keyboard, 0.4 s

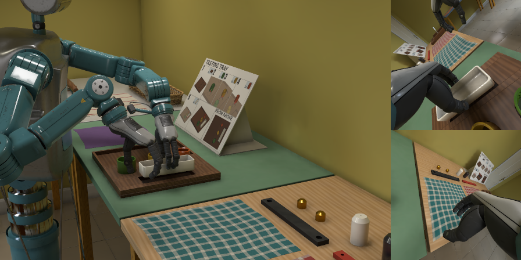R -140 468 1183, 1 100 1, 90 0 -44, 52, tips 15 13 124, 21 80 125, 4 80 125. L -93 531 1403, 0 100 0, -40 0 92, 47, tips 14 -11 124, 21 -72 125, 4 -73 126. Base. Camera 1400, -1 30 96, 100 2 0

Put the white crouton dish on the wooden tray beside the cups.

L> a1 f9 s2 q1 j1 x15
